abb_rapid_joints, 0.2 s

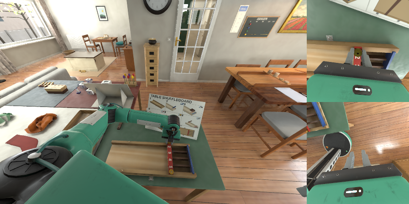R joints 62 79 -50 135 95 -102 31, 384 -358 339, 0 1 -100, 40 -92 -1, 24. L joints 59 31 -85 104 -118 86 88, 502 94 73, -1 1 -100, 27 -96 -1, 24. Torso joints 740. Base. Head 26 40. Camera 131 35 741, 69 33 -65, 43 -90 0
T_ROB_R: MoveAbsJ [62.1,79.5,-50.4,135.1,95.1,-101.6,31.2], vmax, fine, tool0;
T_ROB_R: g_MoveTo 23.9;
T_ROB_L: MoveAbsJ [59.2,31.1,-85.0,103.8,-118.1,85.9,88.5], vmax, fine, tool0;
T_ROB_L: g_MoveTo 24.4;
Set_torso [740.2];
Set_base [0.0,0.0,0.0];
Set_head [25.7,40.2];

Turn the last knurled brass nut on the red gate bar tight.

T_ROB_R: MoveAbsJ [62.3,79.4,-50.3,135.0,95.3,-101.8,31.2], vmax, fine, tool0;
T_ROB_L: MoveAbsJ [62.8,31.1,-89.2,103.6,-115.5,83.3,63.7], vmax, fine, tool0;
T_ROB_L: g_MoveTo 0.0;
Set_torso [738.7];
Set_head [25.6,40.1];
